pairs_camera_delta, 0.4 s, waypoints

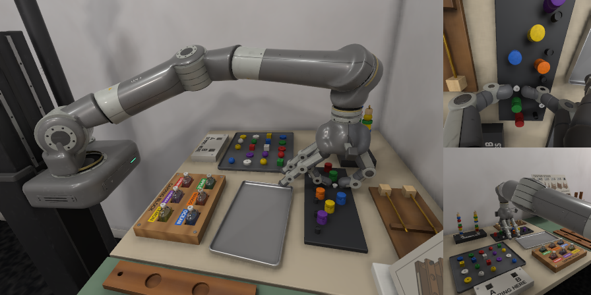R 286 94 601, 8 89 44, -95 -6 29, 14, tips 0 -20 158, 30 124 157, 0 18 160, -30 124 157. Base. Camera 391, -11 -90 -43

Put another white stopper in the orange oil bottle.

position x=+0 y=+0 z=+0 grip=-9 thumb thumb_x=+0 thumb_y=+4 thumb_z=+0 index index_x=+0 index_y=+0 index_z=+1 middle middle_x=+0 middle_y=-5 middle_z=+0 ring ring_x=+0 ring_y=+0 ring_z=+0 | base forward=+0 left=+0 turn_left=+0.0
